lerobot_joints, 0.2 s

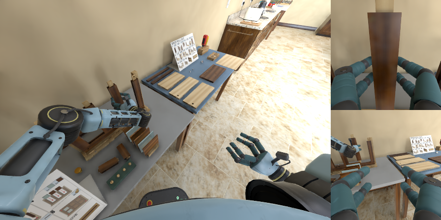R joints -44 119 -57 130 -102 -95 -107, 272 -341 1020, 89 44 -9, 44 -90 -7, 60, tips 19 -38 131, 19 38 131, -19 38 131, -19 -38 131. L joints 81 9 -126 72 12 -102 -141, 633 188 1010, 76 65 0, 65 -76 0, 36, tips 19 24 130, 19 -28 131, -19 -28 131, -19 25 131. Torso joints 770. Base. Camera 129 -14 1466, 63 -10 -77, -16 -99 0
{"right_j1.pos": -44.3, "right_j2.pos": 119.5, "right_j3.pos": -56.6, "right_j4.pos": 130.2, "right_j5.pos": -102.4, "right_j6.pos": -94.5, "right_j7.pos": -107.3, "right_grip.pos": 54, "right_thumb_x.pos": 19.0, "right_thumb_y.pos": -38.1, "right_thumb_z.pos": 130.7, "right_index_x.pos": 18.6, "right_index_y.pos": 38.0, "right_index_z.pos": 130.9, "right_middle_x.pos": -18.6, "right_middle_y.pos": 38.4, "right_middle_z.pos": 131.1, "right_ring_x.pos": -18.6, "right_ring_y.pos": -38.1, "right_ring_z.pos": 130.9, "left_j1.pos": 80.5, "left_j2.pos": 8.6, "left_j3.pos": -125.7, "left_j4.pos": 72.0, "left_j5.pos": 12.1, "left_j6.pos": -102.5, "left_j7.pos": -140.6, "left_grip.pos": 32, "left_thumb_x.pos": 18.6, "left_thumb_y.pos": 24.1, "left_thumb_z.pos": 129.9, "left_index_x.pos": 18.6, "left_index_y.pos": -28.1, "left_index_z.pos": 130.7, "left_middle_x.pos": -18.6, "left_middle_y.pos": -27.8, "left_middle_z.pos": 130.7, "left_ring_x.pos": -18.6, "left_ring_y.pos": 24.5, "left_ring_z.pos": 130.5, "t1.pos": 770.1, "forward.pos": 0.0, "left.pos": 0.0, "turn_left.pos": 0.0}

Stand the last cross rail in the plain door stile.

{"right_j1.pos": -44.3, "right_j2.pos": 119.5, "right_j3.pos": -56.6, "right_j4.pos": 130.2, "right_j5.pos": -102.4, "right_j6.pos": -94.5, "right_j7.pos": -107.3, "right_grip.pos": 54, "right_thumb_x.pos": 18.9, "right_thumb_y.pos": -38.7, "right_thumb_z.pos": 131.4, "right_index_x.pos": 18.6, "right_index_y.pos": 38.1, "right_index_z.pos": 130.9, "right_middle_x.pos": -18.6, "right_middle_y.pos": 39.1, "right_middle_z.pos": 131.0, "right_ring_x.pos": -18.6, "right_ring_y.pos": -38.8, "right_ring_z.pos": 130.8, "left_j1.pos": 80.2, "left_j2.pos": 8.1, "left_j3.pos": -125.3, "left_j4.pos": 70.0, "left_j5.pos": 12.8, "left_j6.pos": -101.8, "left_j7.pos": -141.5, "left_grip.pos": 19, "left_thumb_x.pos": 18.4, "left_thumb_y.pos": -1.0, "left_thumb_z.pos": 119.9, "left_index_x.pos": 17.6, "left_index_y.pos": 13.8, "left_index_z.pos": 109.7, "left_middle_x.pos": -19.6, "left_middle_y.pos": 14.0, "left_middle_z.pos": 108.8, "left_ring_x.pos": -18.6, "left_ring_y.pos": -14.4, "left_ring_z.pos": 110.5, "t1.pos": 770.2, "forward.pos": 0.1, "left.pos": 0.2, "turn_left.pos": 0.0}
